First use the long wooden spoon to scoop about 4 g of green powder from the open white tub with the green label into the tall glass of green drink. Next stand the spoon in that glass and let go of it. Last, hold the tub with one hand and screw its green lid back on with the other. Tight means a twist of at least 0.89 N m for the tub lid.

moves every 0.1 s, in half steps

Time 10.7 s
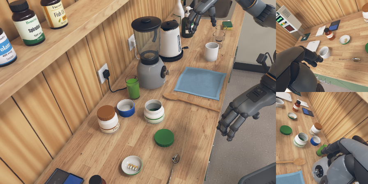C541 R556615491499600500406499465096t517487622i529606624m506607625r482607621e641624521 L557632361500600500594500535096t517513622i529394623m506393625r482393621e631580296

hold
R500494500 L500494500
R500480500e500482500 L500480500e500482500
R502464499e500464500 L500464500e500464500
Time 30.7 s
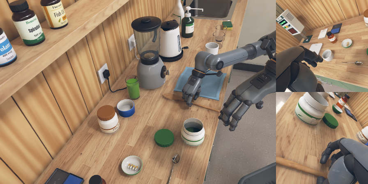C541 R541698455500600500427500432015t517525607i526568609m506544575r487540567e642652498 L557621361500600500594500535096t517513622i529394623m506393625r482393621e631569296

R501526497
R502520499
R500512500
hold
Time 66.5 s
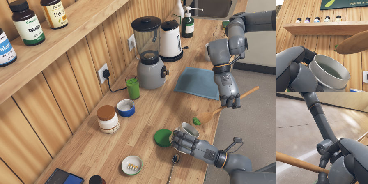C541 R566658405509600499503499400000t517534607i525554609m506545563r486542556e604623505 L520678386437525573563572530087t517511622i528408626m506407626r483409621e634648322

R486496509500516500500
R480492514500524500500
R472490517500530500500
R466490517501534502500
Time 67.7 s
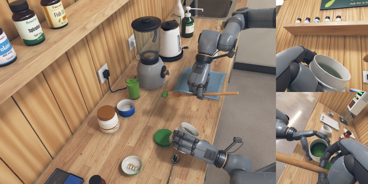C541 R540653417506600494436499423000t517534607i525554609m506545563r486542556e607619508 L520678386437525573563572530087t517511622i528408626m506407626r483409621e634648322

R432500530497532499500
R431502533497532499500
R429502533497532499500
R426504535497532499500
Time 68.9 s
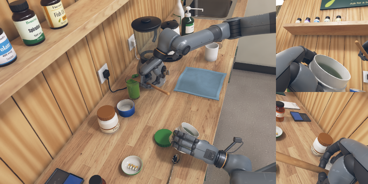C541 R489655441502598482401499484000t517534607i525554609m506545563r486542556e592623494 L520678386437525573563572530087t517511622i528408626m506407626r483409621e634648322

R446494514486532514500
R455490504484532519500
R463490499481532522500
R467488498481534522500
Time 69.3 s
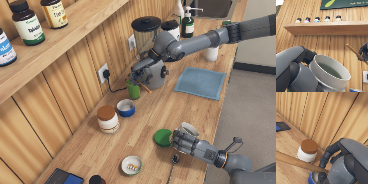C541 R478653443485595471401487509000t517534607i525554609m506545563r486542556e591628491 L520678386437525573563572530087t517511622i528408626m506407626r483409621e634648322

R468486499481534522500
R468486501479532523500
R470486505479532523500
R471484507481532522500
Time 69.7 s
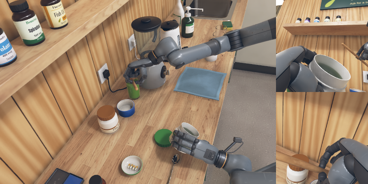C541 R470650443462585464410475536000t517534607i525554609m506545563r486542556e593636485 L520678386437525573563572530087t517511622i528408626m506407626r483409621e634648322

R471480509481532522500
R472480511479532523500
R476480511479532523500e502528461
R480480516479532523500e503526463
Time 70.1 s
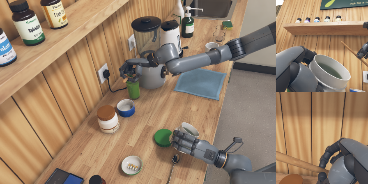C541 R464646446443573463424470557000t517534607i525554609m506545563r486542556e593642477 L520678386437525573563572530087t517511622i528408626m506407626r483409621e634648322

R486478520477530524500
R490478523475530524500
R494478524475528524500
R497478525475528524500
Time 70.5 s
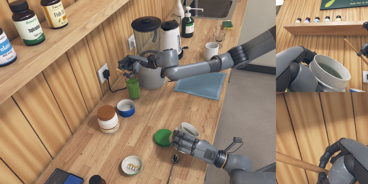C541 R460640451422553467447471580000t517534607i525554609m506545563r486542556e594648469 L520678386437525573563572530087t517511622i528408626m506407626r483409621e634648322

R500480528475528524500
R502480527475528524500
R504484526478524521500
R504488522481520518500
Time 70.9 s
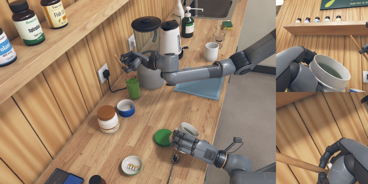C541 R460636457409533476469480593000t517534607i525554609m506545563r486542556e595651462 L520678386437525573563572530087t517511622i528408626m506407626r483409621e634648322

R504492516485514512500
R504494509490510508500
hold
R501498502
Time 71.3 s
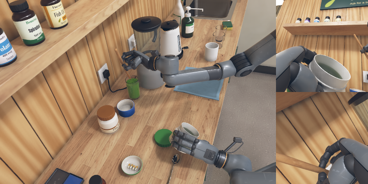C541 R461635460405526481477485596000t517534607i525554609m506545563r486542556e595651460 L520678386437525573563572530087t517511622i528408626m506407626r483409621e634648322

hold
hold
hold
hold
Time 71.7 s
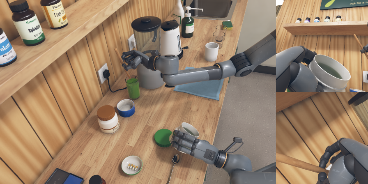C541 R461635460405526481477485596000t517534607i525554609m506545563r486542556e595651460 L520678386437525573563572530087t517511622i528408626m506407626r483409621e634648322

hold
hold
hold
hold
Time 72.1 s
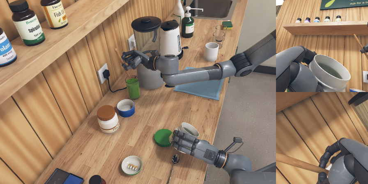C541 R461635460405526481477485596000t517534607i525554609m506545563r486542556e595651460 L520678386437525573563572530087t517511622i528408626m506407626r483409621e634648322

hold
hold
hold
hold
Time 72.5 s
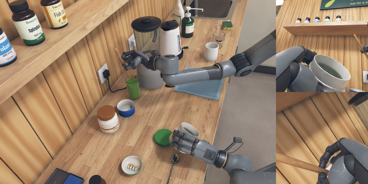C541 R461635460405526481477485596000t517534607i525554609m506545563r486542556e595651460 L520678386437525573563572530087t517511622i528408626m506407626r483409621e634648322

hold
hold
hold
hold
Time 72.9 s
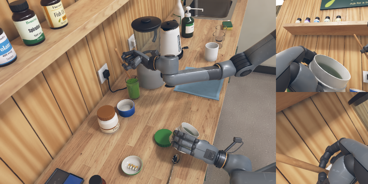C541 R461635460405526481477485596000t517534607i525554609m506545563r486542556e595651460 L520678386437525573563572530087t517511622i528408626m506407626r483409621e634648322

hold
hold
hold
hold
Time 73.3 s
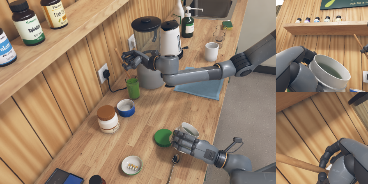C541 R461635460405526481477485596000t517534607i525554609m506545563r486542556e595651460 L520678386437525573563572530087t517511622i528408626m506407626r483409621e634648322

hold
hold
hold
hold
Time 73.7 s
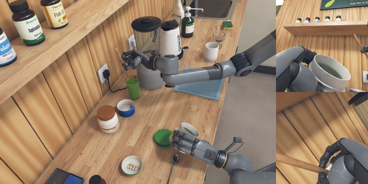C541 R461635460405526481477485596000t517534607i525554609m506545563r486542556e595651460 L520678386437525573563572530087t517511622i528408626m506407626r483409621e634648322

hold
hold
hold
hold
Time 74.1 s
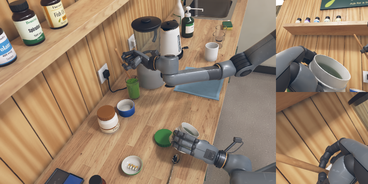C541 R461635460405526481477485596000t517534607i525554609m506545563r486542556e595651460 L520678386437525573563572530087t517511622i528408626m506407626r483409621e634648322

hold
hold
hold
hold
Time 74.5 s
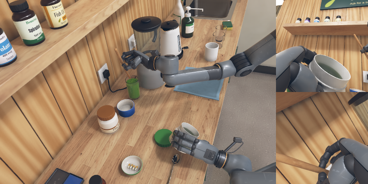C541 R461635460405526481477485596000t517534607i525554609m506545563r486542556e595651460 L520678386437525573563572530087t517511622i528408626m506407626r483409621e634648322

hold
hold
hold
hold
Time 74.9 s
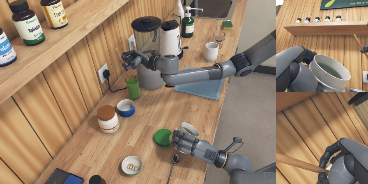C541 R461635460405526481477485596000t517534607i525554609m506545563r486542556e595651460 L520678386437525573563572530087t517511622i528408626m506407626r483409621e634648322

hold
hold
hold
hold
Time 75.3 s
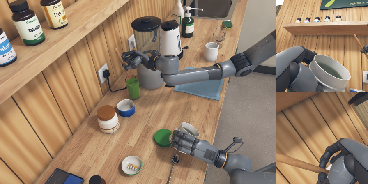C541 R461635460405526481477485596000t517534607i525554609m506545563r486542556e595651460 L520678386437525573563572530087t517511622i528408626m506407626r483409621e634648322

hold
hold
hold
hold
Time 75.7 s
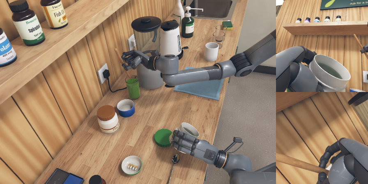C541 R461635460405526481477485596000t517534607i525554609m506545563r486542556e595651460 L520678386437525573563572530087t517511622i528408626m506407626r483409621e634648322

hold
hold
hold
hold
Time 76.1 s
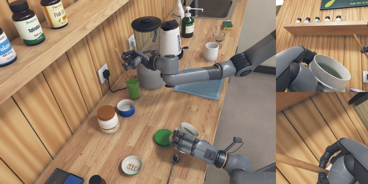C541 R461635460405526481477485596000t517534607i525554609m506545563r486542556e595651460 L520678386437525573563572530087t517511622i528408626m506407626r483409621e634648322

hold
hold
hold
hold
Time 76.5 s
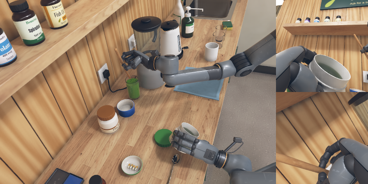C541 R461635460405526481477485596000t517534607i525554609m506545563r486542556e595651460 L520678386437525573563572530087t517511622i528408626m506407626r483409621e634648322

hold
hold
hold
hold
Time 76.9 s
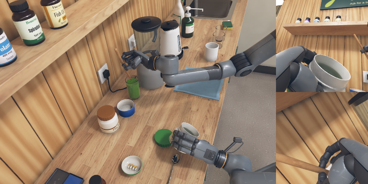C541 R461635460405526481477485596000t517534607i525554609m506545563r486542556e595651460 L520678386437525573563572530087t517511622i528408626m506407626r483409621e634648322

hold
hold
hold
hold
